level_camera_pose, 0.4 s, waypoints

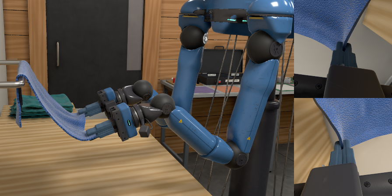R -206 325 1102, -90 33 -28, -32 -94 -10, 3. L -143 325 898, -90 33 -30, 31 95 11, 3. Base. Camera 1384, 1 23 97, 100 -4 0
R449581525410533472468406490003 L464581475410533470531595511003 B500500500

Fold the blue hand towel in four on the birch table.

R452581527413541472461409488000 L468581476413540470538592513000
